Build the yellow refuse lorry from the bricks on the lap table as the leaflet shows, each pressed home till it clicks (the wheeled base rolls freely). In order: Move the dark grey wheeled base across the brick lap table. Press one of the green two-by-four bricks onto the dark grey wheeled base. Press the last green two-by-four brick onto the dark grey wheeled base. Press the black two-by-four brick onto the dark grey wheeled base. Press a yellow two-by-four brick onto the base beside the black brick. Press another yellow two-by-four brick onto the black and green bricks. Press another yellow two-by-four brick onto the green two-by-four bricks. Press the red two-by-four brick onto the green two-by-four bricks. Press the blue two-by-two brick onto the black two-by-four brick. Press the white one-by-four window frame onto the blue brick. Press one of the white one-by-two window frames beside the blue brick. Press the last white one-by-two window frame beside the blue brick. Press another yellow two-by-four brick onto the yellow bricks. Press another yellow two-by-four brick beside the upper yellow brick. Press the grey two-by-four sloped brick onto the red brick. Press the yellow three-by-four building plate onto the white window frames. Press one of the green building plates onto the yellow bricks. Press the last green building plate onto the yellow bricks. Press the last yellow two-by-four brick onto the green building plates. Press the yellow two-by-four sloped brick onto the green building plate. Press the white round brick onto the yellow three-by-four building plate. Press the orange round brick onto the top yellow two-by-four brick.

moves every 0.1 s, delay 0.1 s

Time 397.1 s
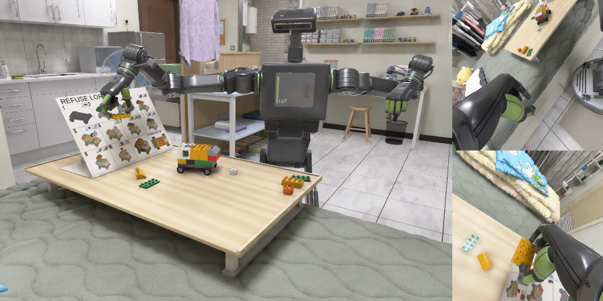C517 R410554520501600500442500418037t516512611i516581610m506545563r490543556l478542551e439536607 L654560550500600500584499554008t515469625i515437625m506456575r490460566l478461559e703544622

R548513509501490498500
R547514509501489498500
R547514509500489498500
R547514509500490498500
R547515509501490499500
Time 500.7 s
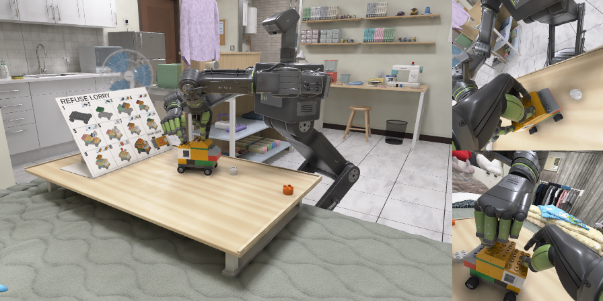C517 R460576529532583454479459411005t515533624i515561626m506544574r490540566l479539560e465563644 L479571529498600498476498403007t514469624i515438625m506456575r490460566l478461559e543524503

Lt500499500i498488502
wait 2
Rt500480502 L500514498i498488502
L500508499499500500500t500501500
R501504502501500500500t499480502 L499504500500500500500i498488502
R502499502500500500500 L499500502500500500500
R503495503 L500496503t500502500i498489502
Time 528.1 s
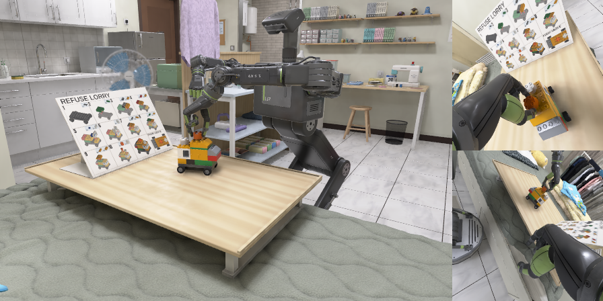C517 R468563651501600500502500400027t515518624i515576625m507543574r490540566l479539560e508524734 L472568529503600500598497479015t515475624i516434625m507455563r490457555l478458551e567519504

L500499501500502501500
L499499502500503502500
L499499502
hold
hold
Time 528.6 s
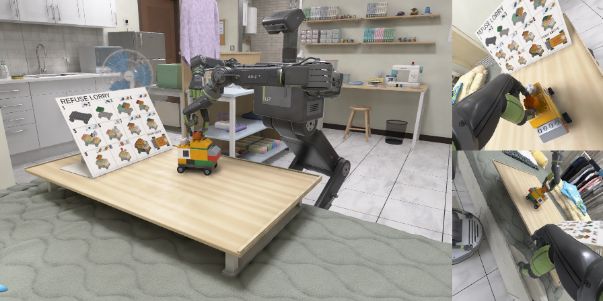C517 R468563651501600500502500400027t515518624i515576625m507543574r490540566l479539560e508524734 L471568530501600500597499477015t515475624i516434625m507455563r490457555l478458551e567519504

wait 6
L501500499501500500500
hold
L501501499501500500500
hold
L501501500e498497501
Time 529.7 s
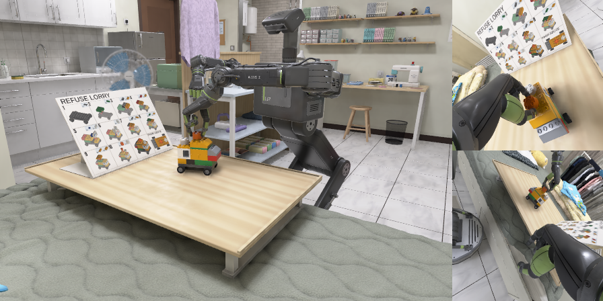C517 R468563651501600500502500400027t515518624i515576625m507543574r490540566l479539560e508524734 L471569530502600501597499477015t515475624i516434625m507455563r490457555l478458551e567520504

L501501500
L501502500
L501504500
L502506499
L503507499
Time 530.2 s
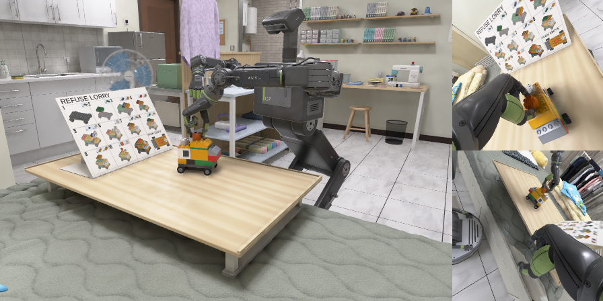C517 R468563651501600500502500400027t515518624i515576625m507543574r490540566l479539560e508524734 L471569530501600501597499477015t515475624i515434625m507455563r490457555l478458551e567519504

L502507499
hold
hold
hold
hold
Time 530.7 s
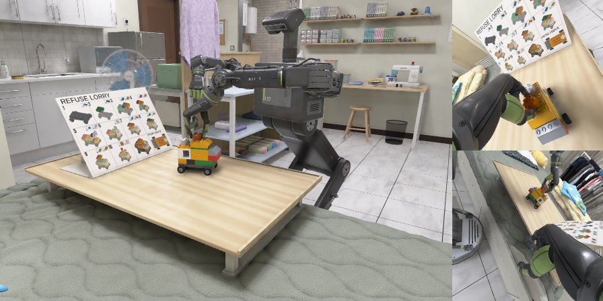C517 R468563651501600500502500400027t515518624i515576625m507543574r490540566l479539560e508524734 L471570530501600501597499477015t515475624i515434625m507455563r490457555l478458551e567520504

Lt503469489i504528489r499500501
Lt504467488i505530488
Lt503467487i501531486
L502504500500501499500i496531486
Lt507468488i503531487r500500499
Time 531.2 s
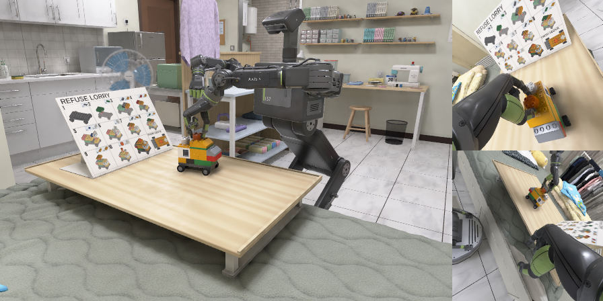C517 R468563651501600500502500400027t515518624i515576625m507543574r490540566l479539560e508524734 L471570531501600501597499477014t514474624i518434625m507455563r490457556l478458551e567520504

R500499498500499500500 Lt509467487
L501506496
L501506498
L502507498
L502508497
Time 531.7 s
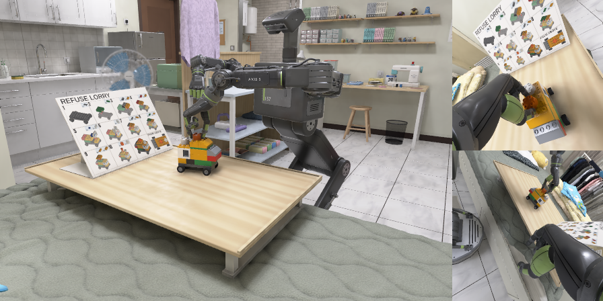C517 R468563651501600500503500400027t515518624i515576625m507543574r490540566l479539560e508524734 L472570531501600501597499476014t514474624i515434625m507455563r490457556l478458551e567520504

hold
hold
hold
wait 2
L502504497t504483495i503516495
L502500497500500500500t500501500i500501500
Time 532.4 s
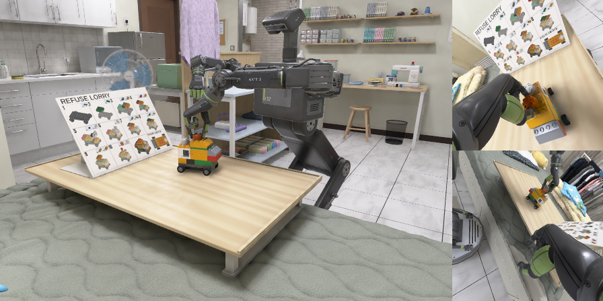C517 R468563651501600500503500400027t515518624i515576625m507543574r490540566l479539560e508524734 L472570531501600501597499476014t513474624i515434625m507455563r490457556l478458551e567520504

L501499498t500502500i500498500
Lt500503500i499496500
Lt501507500i500491500m500501503r500501502l500501501
Lt501507500i500491500m500501506r501504504l501503503
Lt501504500i500495500m500500506r500501505l500501504
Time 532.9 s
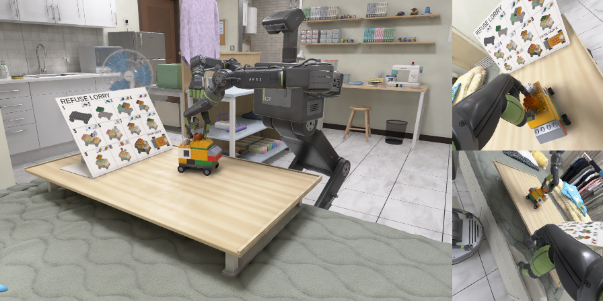C517 R468563651501600500503500400027t515518624i515576625m507543574r490540566l479539560e508524734 L472570530501600501597499475022t514479624i515429625m507455564r490457556l478458551e568520503

L501497499i500499500m500500506r500501503l500501503
L504487499i500501500m500500505r500499504l500499504
L508476498t500506500i500494500l501501504
L520469497t500518500i500482500m500500502r500499503l501501504
L533469497500499500500t500518500i500482500r500500502e530483493
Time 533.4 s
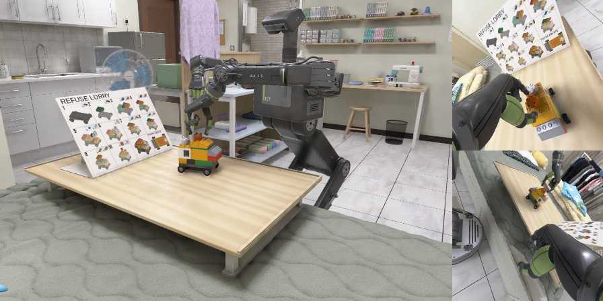C517 R467563651501600500503500400027t515518624i515576625m507543574r490540566l479539560e508524734 L473565530501600501597499476030t515484624i515423625m507456573r490459563l478460557e569518503

L544478496i500488500e541486491
L550490495500499500500r500501501
L552496494501499500500r500501501
L552498494501499500500
L553498494
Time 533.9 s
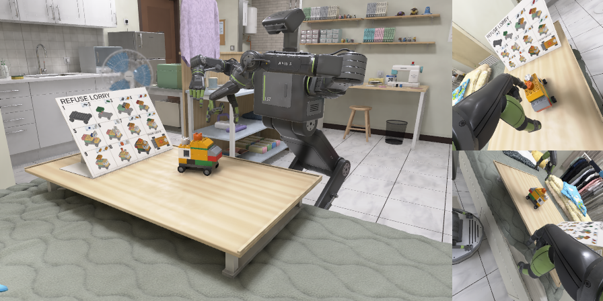C517 R468563651501600500503500400027t515518624i515576625m507543574r490540566l479539560e508524734 L497556527500600501597500477057t514502624i515404626m507456574r490459565l479461559e592514498

L553498494500499499500
L553498494500499499500
L552499495500499499500e552508510
L552499494500499499500
L552498494501499500500
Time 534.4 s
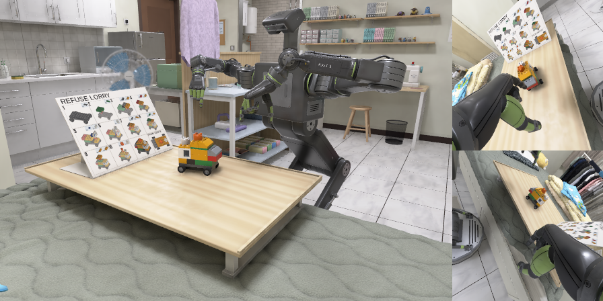C517 R468563651501600500503500400027t515518624i515576625m507543574r490540566l479539560e508524734 L526555524500600500598500480057t515502624i515404626m507456574r490460566l479461559e621519500

L553498494501499500500
L553499494500499499500
L552499493500499499500
L552498493500499499500
L552499494500499499500
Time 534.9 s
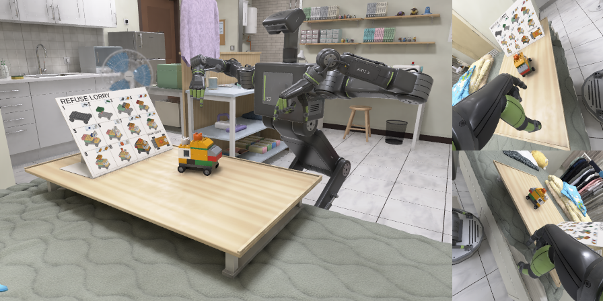C517 R468563651501600500503500400027t515518624i515576625m507543574r490540566l479539560e508524734 L555554521499600500598501482057t515502624i515404626m507456574r490460566l479461559e649530513

L551501494501499499500
L548505494501499499500e526525537
L542510494500499499500e520523535
L529514495e514517528
L517514497
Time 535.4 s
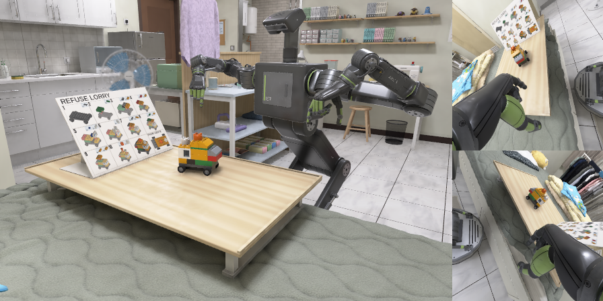C517 R468563651501600500503500400027t515518624i515576625m507543574r490540566l479539560e507524734 L582557518499600500599501485057t515502624i515404626m507456574r490460566l479461559e667544533

L507509498
hold
hold
hold
hold
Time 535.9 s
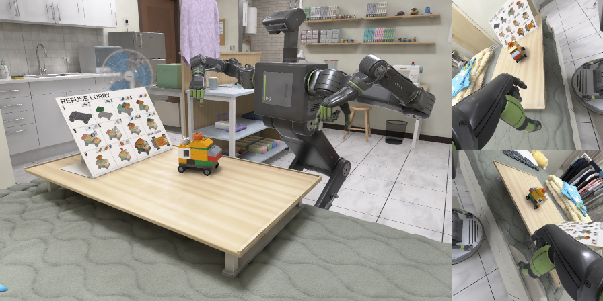C517 R468563651501600500503500400027t515518624i515576625m507543574r490540566l479539560e507524734 L586561517500600500599500485057t515502624i515404626m507456574r490460566l479461559e669546539

hold
L498500499
hold
hold
hold
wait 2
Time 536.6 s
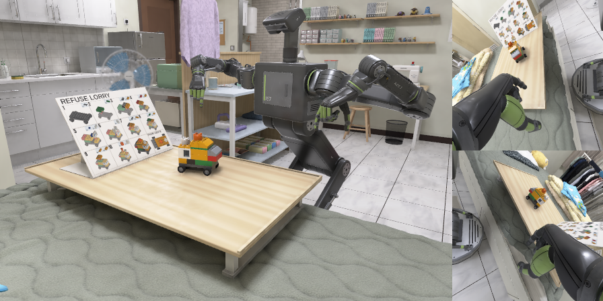C517 R468563651500600500503500400027t515518624i515576625m507543574r490540566l479539560e507524734 L586561517500600500599500485057t515502624i515404626m507456574r490460566l479461559e669546538

hold
hold
hold
hold
hold
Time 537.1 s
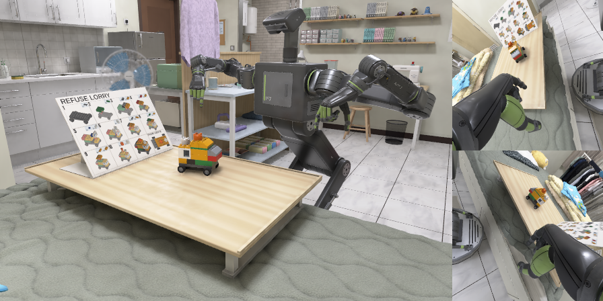C517 R468563651500600500503500400027t515518624i515576625m507543574r490540566l479539560e507524734 L586561517500600500599500485057t515502624i515404626m507456574r490460566l479461559e669546538

done
